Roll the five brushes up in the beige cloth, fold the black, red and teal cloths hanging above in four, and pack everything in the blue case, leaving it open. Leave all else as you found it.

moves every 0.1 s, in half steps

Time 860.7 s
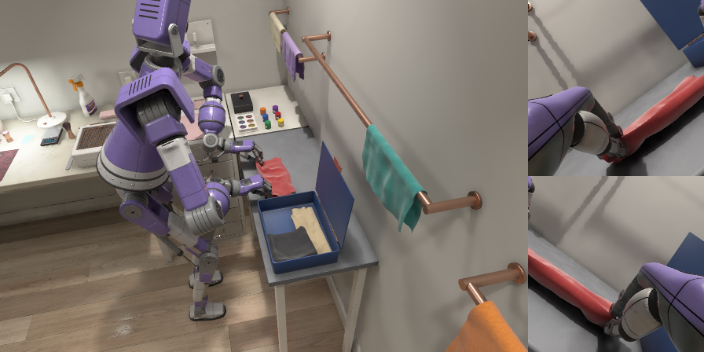C541 R488756515554582518578443526000t515537625i521550625m504548626r488547622e446698432 L480756565557582501418557499000t514460626i522448626m504449627r488453621e433685624

Rt500498499i500511502m499512500r499512501 Lt501503499i499494500m500491499r500491501
Rt500487499i500519501m500518500r499522501 Lt501515499i499483501m501485500r499480501
Rt500484500i499521501m500520500r500516500 Lt501519498i499481499m501481500r500478501
Rt500488500i500516499m500514500r501509499 Lr501486499
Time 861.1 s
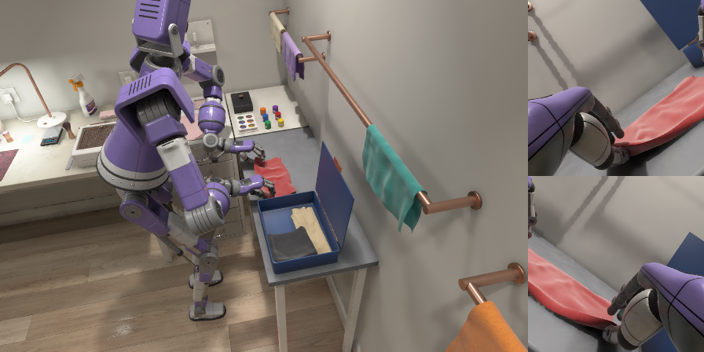C541 R488756515554582518578443526024t515526625i521565627m504565626r487566623e446698432 L480756565557582501418557499023t515472625i521434627m504434626r487434623e433685624

Ri500507499r501507499 Lm500494499r501493499
Ri500502499 Lm500498499
Lr500499500
Rr500501500
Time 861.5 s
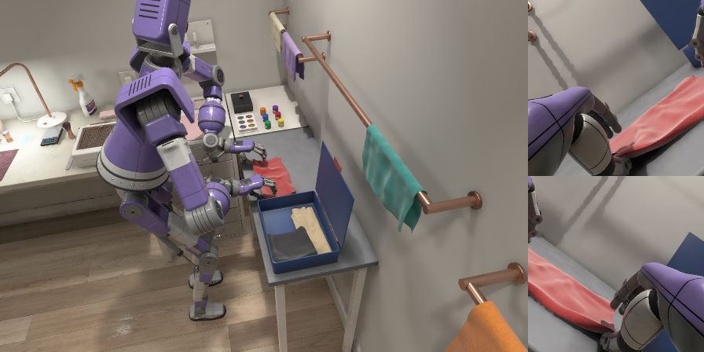C541 R488756515554582518578443526036t515521625i521572626m504572626r488573622e446698432 L480756565557582501418557499036t515479624i521428625m504428625r488427622e433685624

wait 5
R500498500 L498498499
R498496499 L496496499
R494492498 L494492498
R488488498499500502500 L492488499499500502500
